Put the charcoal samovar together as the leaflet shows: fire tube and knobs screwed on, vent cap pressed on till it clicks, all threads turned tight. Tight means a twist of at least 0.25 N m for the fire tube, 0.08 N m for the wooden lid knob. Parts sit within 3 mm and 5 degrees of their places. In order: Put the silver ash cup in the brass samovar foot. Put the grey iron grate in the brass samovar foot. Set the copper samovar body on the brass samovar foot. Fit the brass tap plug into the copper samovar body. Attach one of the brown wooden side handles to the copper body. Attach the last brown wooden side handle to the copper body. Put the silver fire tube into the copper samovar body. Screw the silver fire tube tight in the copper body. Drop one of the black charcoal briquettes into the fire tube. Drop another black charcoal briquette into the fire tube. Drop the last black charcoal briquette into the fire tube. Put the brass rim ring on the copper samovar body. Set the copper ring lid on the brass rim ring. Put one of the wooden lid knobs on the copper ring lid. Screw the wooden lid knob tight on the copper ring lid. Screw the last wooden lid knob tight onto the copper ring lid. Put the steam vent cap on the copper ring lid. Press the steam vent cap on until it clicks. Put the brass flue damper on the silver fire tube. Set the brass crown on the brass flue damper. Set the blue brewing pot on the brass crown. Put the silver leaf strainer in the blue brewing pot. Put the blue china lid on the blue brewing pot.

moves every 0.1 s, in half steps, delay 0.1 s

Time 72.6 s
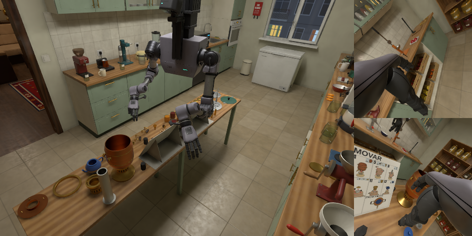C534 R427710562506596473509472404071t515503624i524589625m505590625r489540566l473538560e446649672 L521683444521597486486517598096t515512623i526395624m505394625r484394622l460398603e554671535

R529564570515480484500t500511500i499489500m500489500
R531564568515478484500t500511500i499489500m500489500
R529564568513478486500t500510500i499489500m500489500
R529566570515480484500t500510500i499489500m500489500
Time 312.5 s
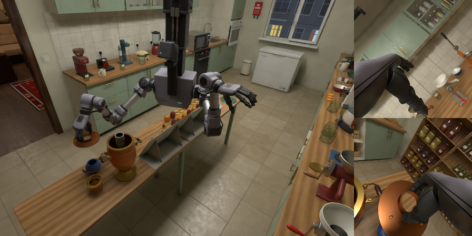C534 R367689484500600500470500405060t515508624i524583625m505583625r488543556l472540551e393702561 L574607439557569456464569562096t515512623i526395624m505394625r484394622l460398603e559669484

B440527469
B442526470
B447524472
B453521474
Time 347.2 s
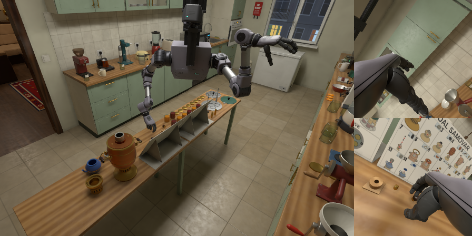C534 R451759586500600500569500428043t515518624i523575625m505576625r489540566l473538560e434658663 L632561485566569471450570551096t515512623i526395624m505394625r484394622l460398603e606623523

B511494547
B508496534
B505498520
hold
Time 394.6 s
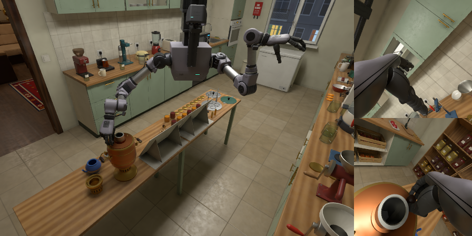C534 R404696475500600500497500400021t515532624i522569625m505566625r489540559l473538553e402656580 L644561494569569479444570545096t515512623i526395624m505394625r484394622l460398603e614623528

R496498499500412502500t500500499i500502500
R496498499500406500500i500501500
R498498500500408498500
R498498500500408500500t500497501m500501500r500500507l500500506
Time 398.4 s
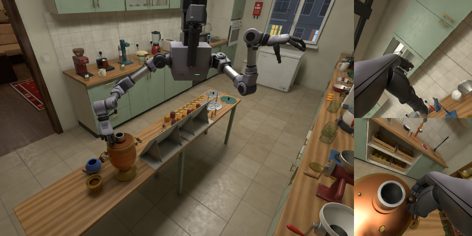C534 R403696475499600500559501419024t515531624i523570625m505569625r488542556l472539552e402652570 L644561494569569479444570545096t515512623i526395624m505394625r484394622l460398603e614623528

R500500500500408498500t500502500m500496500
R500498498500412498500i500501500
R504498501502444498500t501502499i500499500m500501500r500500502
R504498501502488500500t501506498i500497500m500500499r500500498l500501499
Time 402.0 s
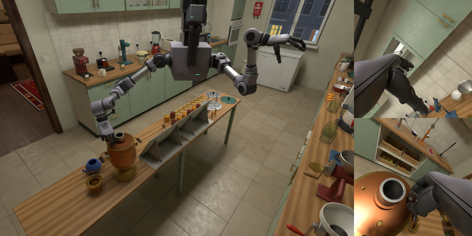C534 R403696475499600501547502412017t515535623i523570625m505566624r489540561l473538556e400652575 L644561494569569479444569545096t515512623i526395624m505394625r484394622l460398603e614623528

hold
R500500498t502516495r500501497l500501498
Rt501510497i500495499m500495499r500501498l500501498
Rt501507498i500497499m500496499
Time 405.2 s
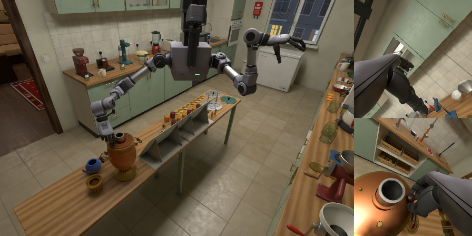C534 R403696474500600500568500426020t513534623i523572625m505564624r488543556l472540551e402652569 L644561493569569479444570545096t515512623i526395624m505394625r484394622l460398603e614623528

R500500502500408500500t502499501m500501501
R502502500500416500500t502506499i500495499m500496499r500499507l500499506
R502500502502452500500t502513495i499492498m500492497r500501498l500501499
R500500502502492502500t502518493i499491498m500490496r500500497l500500497
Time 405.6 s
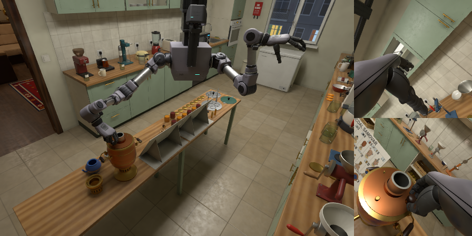C534 R403696474501600499596499471020t515533624i523570625m505566625r489540565l473538559e411651553 L644561494569569479444570545096t515512623i526395624m505394625r484394622l460398603e614623528

R497502504502542502500t501514495i500494499m500492497r500500497l500500498
R497502504502578502500t501515495m500491497r500500497l500500498
R499500504502590502500t502516495i500494499m500490497l500500498
R502500500500594500500t504516494r500501497l500500498
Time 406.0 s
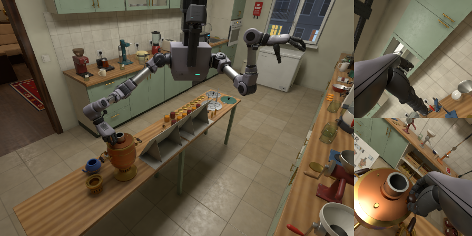C534 R402696475499600501580501439017t513535623i522569625m505565625r489540561l473538556e407652561 L644561494569569479444569545096t515512623i526395624m505394625r484394622l460398603e614623528

R504500501498594500500t505517494i499492498r500501497l500501498
R508500501496582499500i499490498l500501498
R510498500494550497500
Rt507516495i499489498m500498500r500501498l500501498
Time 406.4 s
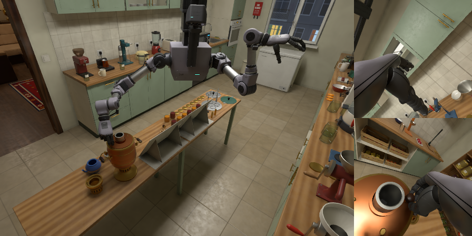C534 R402696475500600500527500404011t511538622i522569625m505558623r488541557l473539553e400652578 L644561494569569479444569545096t515512623i526395624m505394625r484394622l460398603e614623528

R508498499498504500500i499488497
hold
Rt508514495i499486496r500501500
hold
R502500500500500500500
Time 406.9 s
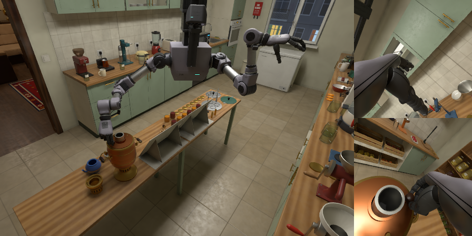C534 R403696474499600500525500403010t512539623i522569625m505558623r488543556l472540551e400653579 L644561494569569479444569545096t515512623i526395624m505394625r484394622l460398603e614623528

hold
Rt508513495i499488497m500497498
hold
Rt506511496i499490497m500498499
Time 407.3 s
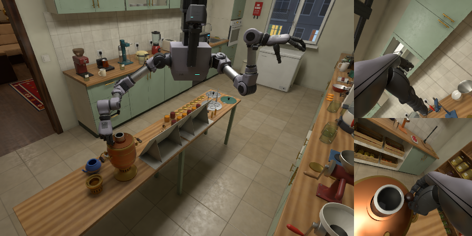C534 R402695474499600500525500403009t514539623i522569625m505556622r488543556l472540551e400653578 L644561494569569479444569545096t515512623i526395624m505394625r484394622l460398603e614623528

R508500501t502504499i500496499m500501501
R510500502500498498500t499500500i500501500m500503502
Rt499499500m500503501
R506500503500502500500t500499500m500503501
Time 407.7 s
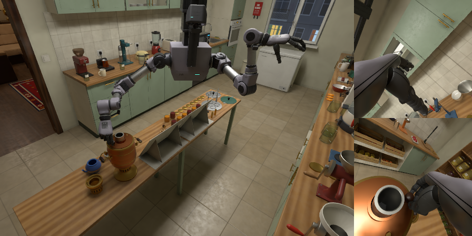C534 R403696474500600500526500403012t513538623i523572626m505557623r488543556l472540551e400653578 L644561494569569479444570545096t515512623i526395624m505394625r484394622l460398603e614623528

R504500503t500498500i500499500m500502500
Rt501497500i500501500m500504500
Rt501491501i500505500m500510501r500499502l500499502
Rt501489501i501505499m500513501r500499505l500499504
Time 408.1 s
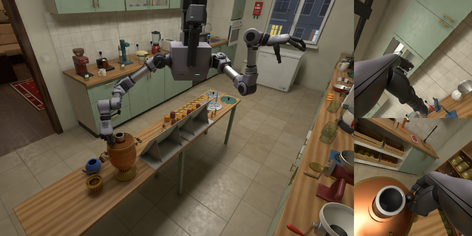C534 R403696475500600500525500403019t513534623i523574626m505562623r488543556l472540552e400653579 L644561494569569479444570545096t515512623i526395624m505394625r484394622l460398603e614623528

Rt501490501m500513502r500499505l501498505
Rt501494501i500500499m500505502r500499505l500499505
R502500498500498500500t501496500i500499500m500500501r500499505l500499504
R507498497i500498501r500499504
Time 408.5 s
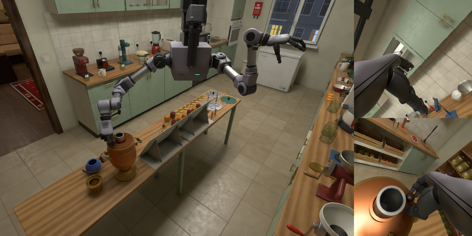C534 R403696475500600500525500403035t514524624i523577625m505572626r489541563l473538558e400653579 L644561494569569479444569545096t515512623i526395624m505394625r484394622l460398603e614623528

R511496496500498500500i500497501r500499503
R511496496498498500500l500500501
R509496495498482500500m500499500
R502498498500450500500i500496500
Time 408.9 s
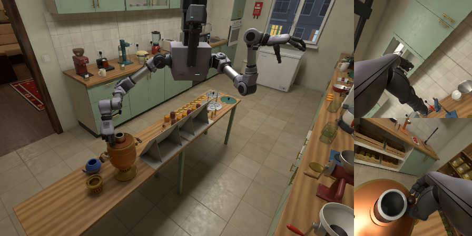C534 R406695474500600499532500405035t515523624i523574626m505571625r489540566l473538559e401654577 L644561494569569479444570545096t515512623i526395624m505394625r484394622l460398603e614623528

R498500500502426500500t501503499i500497499m500498499
R496500499500418500500t500499501i500498500m500500499
R498498500500418498500t500502501i500497500m500497500
R500498500500418498500t500505501i499494500m500494501
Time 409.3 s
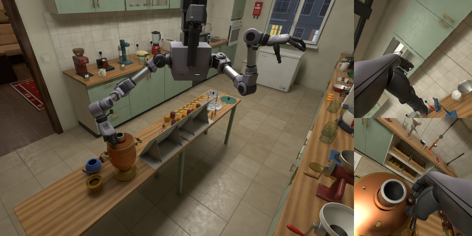C534 R405695474500600500578500438032t515523624i523571625m505569625r489540566l473538560e405653564 L644561494569569479444570545096t515512623i526395624m505394625r484394622l460398603e614623528

R502498498500432500500t500510500i499490500m500491501
R502500498502466500500t500506500i500495500m500495500
Rt500502500i500495500m500495500
R500502502t501507498i500497499m500497498
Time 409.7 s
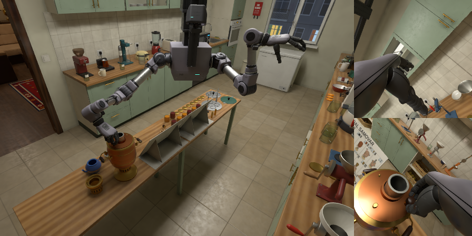C534 R405695473501600499594499465020t515529625i522565626m505563626r489540566l473538560e411652553 L644561494569569479444570545096t515512623i526395624m505394625r484394622l460398603e614623528

R500502502500510500500t501514496i499493498m500493497r500500497l500500498
R500502502500524500500t502522492i499490496m500491495
R500500502500534500500t502520493r500500497l500500497
R500500502500538500500t503521493i499490497m500489496r500500497
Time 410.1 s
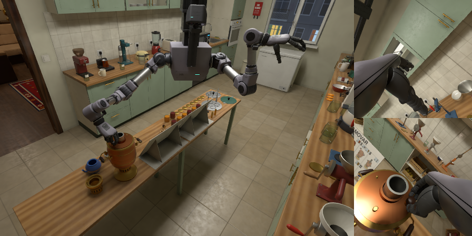C534 R405695474500600500589499454018t513531624i522563625m505563625r489540563l473538558e410653556 L644561494569569479444569545096t515512623i526395624m505394625r484394622l460398603e614623528

R502500500500538500500t505520493l500500498
R502500500500536500500t506521493r500500497l500500498
R502500500500536500500
R502500500500538500500r500501497l500500498
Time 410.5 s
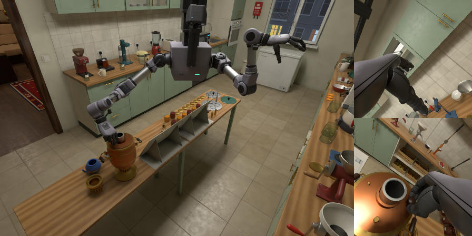C534 R405695474500600500570500429017t512530624i522562625m505562625r489540560l473538555e404653568 L644561494569569479444569545096t515512623i526395624m505394625r484394622l460398603e614623528

R502500498498530500500
R502500498498516500500t508522493i499492498r500501498l500501498
hold
Rr500501498l500501498
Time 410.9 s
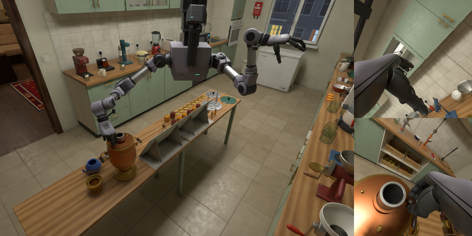C534 R405695474500600499560500420017t512530624i522562625m505562625r488542557l473539553e402653572 L644561494569569479444569545096t515512623i526395624m505394625r484394622l460398603e614623528

hold
Rt505512497i500496499m500494498r500501500
Rt500501500i500499500m500499500r500499501l500500501
Rt500499500i500501500m500501500
hold
Rt501500500i500502500m500501500
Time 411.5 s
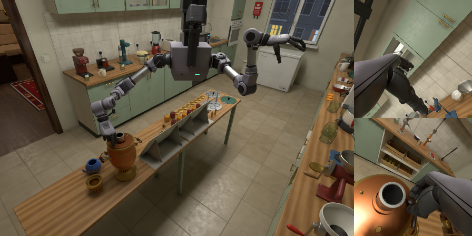C534 R405695474500600499560499420022t511527625i522563625m505563626r488541557l473539553e402653572 L644561494569569479444569545096t515512623i526395624m505394625r484394622l460398603e614623528

Rm500502500
Rt501497500i500505500m500505500
Rt502495499i501506500m500508499r500499504l500499503
Rt503495499m500506500r500499505l500499505
Rt502498500i500503500m500503500r500499506l500499505
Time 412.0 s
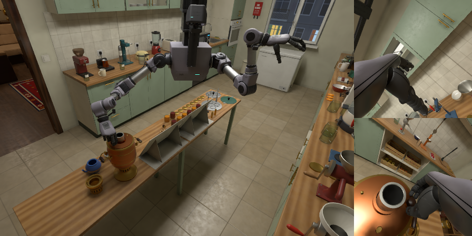C534 R406695474500600499560499420032t513523624i522569625m505570625r489540560l473538555e402653572 L644561494569569479444570545096t515512623i526395624m505394625r484394622l460398603e614623528

Rt501500500r500500505l500500504
R500500502t501501500r500500504l500500502
hold
hold
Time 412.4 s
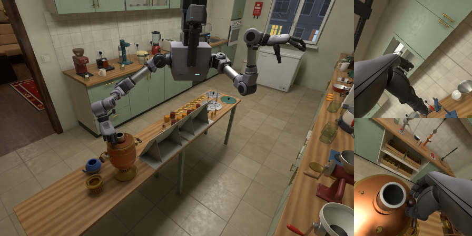C534 R406695474500600499560499420033t515523624i523570625m505571625r489540565l473538559e402652572 L644561494569569479444570545096t515512623i526395624m505394625r484394622l460398603e614623528

Rt500501500
hold
Ri500498500m500498500
Rt500504500i500495500m500495500
R500500500500498500500t500507500i499495500m500495500
Rt500504500i499494500m500494500
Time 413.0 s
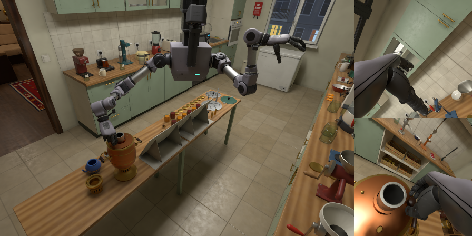C534 R406695474500600499560500420025t515526624i522566626m505567626r489540566l473538559e402652572 L644561494569569479444570545096t515512623i526395624m505394625r484394622l460398603e614623528

Rt500503500i500495500m500494500
Rt500501500i500499500m500499500
Rt501506498i500498498m500498498r500500499l500500499
Rt501512497i500496498m500496497r500500497l500500497
R500502500500502500500t501513496i500495498m500495497
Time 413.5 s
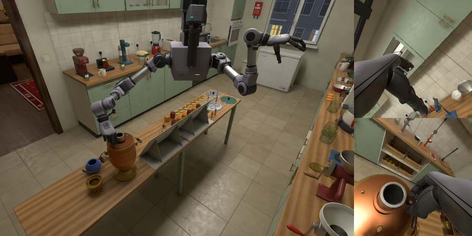C534 R406695474500600499560500420020t515529624i522562625m505564625r489540565l473538559e402652572 L644561494569569479444570545096t515512623i526395624m505394625r484394622l460398603e614623528

R498500500500506500500t500508499i500497500m500496499r500500497
R498500502500510500500r500500497l500500498
R495500503500510500500l500500498
R495502503500510500500t501507498i500496499m500495498r500500497l500500498
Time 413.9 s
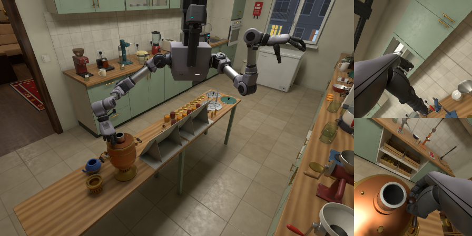C534 R405695474500600499556499417019t515530624i522562625m505565625r489540561l473538555e401652573 L644561494569569479444570545096t515512623i526395624m505394625r484394622l460398603e614623528

R495502503500510500500r500501497l500501498
R495502505500512500500
R495504505500512500500t502507498r500501498l500501498
R495502503500510500500t502508498m500494498r500501498l500501498
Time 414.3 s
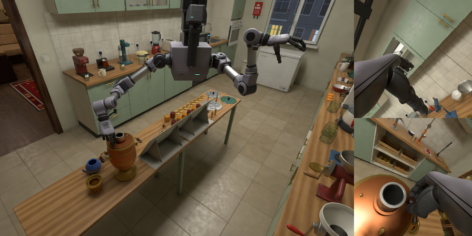C534 R404695475500600499549499413018t514530624i522562625m505565625r488541558l473539553e399651576 L644561494569569479444570545096t515512623i526395624m505394625r484394622l460398603e614623528

R497502504t502510497i500495498
Rt502511497i500494498m500493498r500501499l500501499
Rr500501499
hold
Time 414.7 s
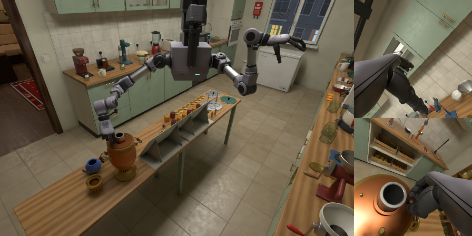C534 R404695475500600499546499411019t515530624i522563625m505565625r488543556l472540551e399650577 L644561494569569479444570545096t515512623i526395624m505394625r484394622l460398603e614623528

Rt502509498i500495499m500494498
Rt501503499i500498499m500498499
Rt500499500i500501500m500501500r500500501
hold
Rt500499500i500501500m500501500
R498502500500502500500t500499500i500501500m500501500
Rt500497500i500503500m500502500
Rt500496500i500504500m500504500
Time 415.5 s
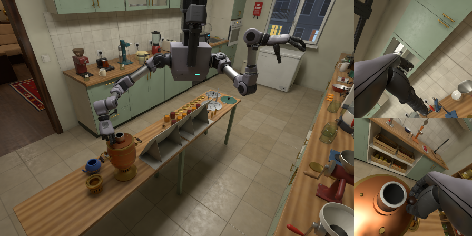C534 R404695475500600499546499411023t515528624i522565625m505567625r488543556l472540551e399651577 L644561494569569479444570545096t515512623i526395624m505394625r484394622l460398603e614623528

Ri500504500
Rm500502500r500498502l500499502
R502496500t500498500i500502500r500499505l500498505
R502490500r500499505l501498506
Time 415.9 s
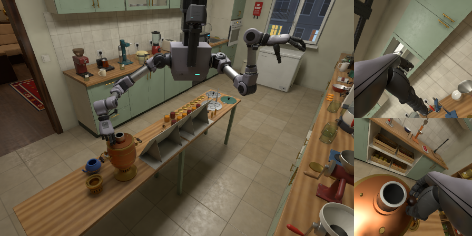C534 R404695475500600499546499411030t515525624i522569625m505570625r488542557l472539552e399651577 L644561494569569479444570545096t515512623i526395624m505394625r484394622l460398603e614623528

R500480500r500499506l500499505
R500472500r500499505l500500504
R500470500500498500500r500499504l500500502
R502472500
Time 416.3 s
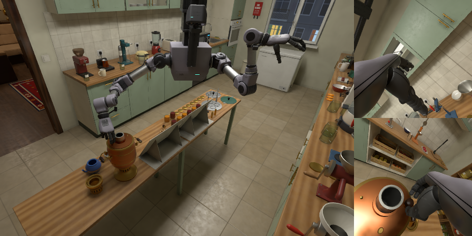C534 R404690475500600499546499411031t514524624i523570625m505570625r489540565l473538559e397647577 L644561494569569479444570545096t515512623i526395624m505394625r484394622l460398603e614623528

R502478500
R500484500
Rt501500501
hold
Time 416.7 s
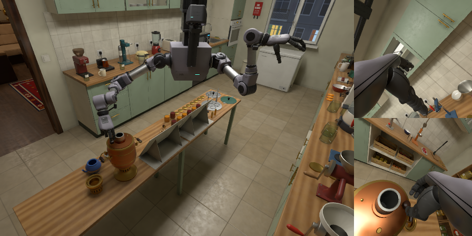C534 R404686475500600499546499411032t515524624i523570625m505570625r489540566l473538559e395645577 L644561494569569479444570545096t515512623i526395624m505394625r484394622l460398603e614623528

R500500500
hold
Ri500501501
Rt500497500i501505501m500497498
Rt499487502i501515503m500484488
Rt499474501i502526501m500474469
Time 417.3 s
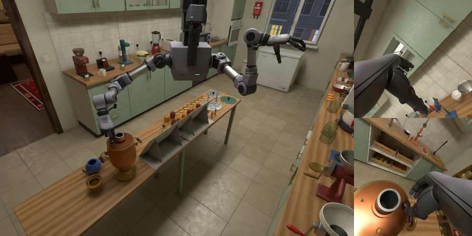C534 R404686475500600499546499411033t515522625i523573626m505568624r489540566l473538559e395645577 L644561494569569479444570545096t515512623i526395624m505394625r484394622l460398603e614623528

Rt500469498i503527498m500478459
Rt501477496i502520496m500490464
Ri501510498m500498482
Rm500499494
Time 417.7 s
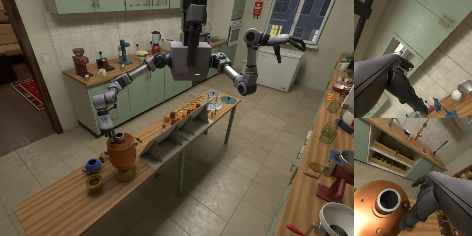C534 R404686475500600499546499411069t515490623i526604625m505543578r489540566l473538559e395645577 L644561494569569479444570545096t515512623i526395624m505394625r484394622l460398603e614623528

Rm500500496
hold
Rm500501498
hold
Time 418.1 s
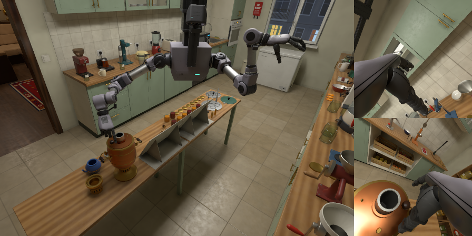C534 R404686475500600499546499411071t515488623i526605625m505544574r489540566l473538559e395645577 L644561494569569479444570545096t515512623i526395624m505394625r484394622l460398603e614623528

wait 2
R502490498500498502500t500508502i500495501
R507482495499496504500t500511502i499492501
R520476489t500514502i499489501
R535474484500498502500t500512500i499490500
